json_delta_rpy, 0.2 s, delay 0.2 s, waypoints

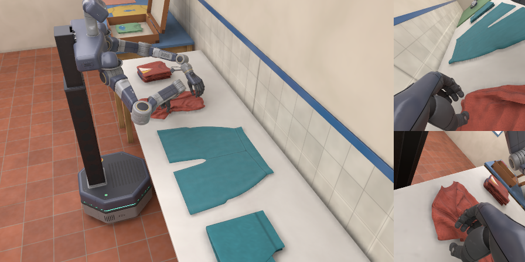R 363 -192 75, -1 4 -100, -31 95 4, 30, tips 14 24 124, 21 69 125, 4 70 125, -13 71 122, -28 72 109. L 581 -97 76, 7 -22 -97, -31 92 -23, 28, tips 14 -26 124, 21 -69 125, 4 -69 125, -13 -70 122, -28 -71 109. Base. Camera -24 -1840 1226, 26 74 -62, 95 -33 1

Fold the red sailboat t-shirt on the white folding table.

{"right": {"position": {"x": -4.6, "y": 7.8, "z": -13.0}, "rotation": {"roll": 1.6, "pitch": 0.7, "yaw": 2.6}, "grip": 0.27, "thumb": {"thumb_x": 0.6, "thumb_y": 1.9, "thumb_z": 0.0}, "index": {"index_x": 0.0, "index_y": -1.0, "index_z": 0.0}, "middle": {"middle_x": 0.0, "middle_y": -0.9, "middle_z": -0.1}, "ring": {"ring_x": 0.1, "ring_y": -0.9, "ring_z": -0.1}, "little": {"little_x": 0.0, "little_y": 0.2, "little_z": 0.0}}, "left": {"position": {"x": 7.9, "y": -30.1, "z": -5.5}, "rotation": {"roll": 5.1, "pitch": 1.2, "yaw": -2.8}, "grip": 0.29, "thumb": {"thumb_x": 0.2, "thumb_y": -0.7, "thumb_z": 0.1}, "index": {"index_x": 0.0, "index_y": -0.1, "index_z": 0.0}, "middle": {"middle_x": 0.0, "middle_y": -0.1, "middle_z": 0.0}, "ring": {"ring_x": 0.0, "ring_y": -0.1, "ring_z": 0.0}, "little": {"little_x": 0.0, "little_y": -0.2, "little_z": 0.0}}, "base": {"forward": 0.2, "left": -0.2, "turn_left": 0.0}}
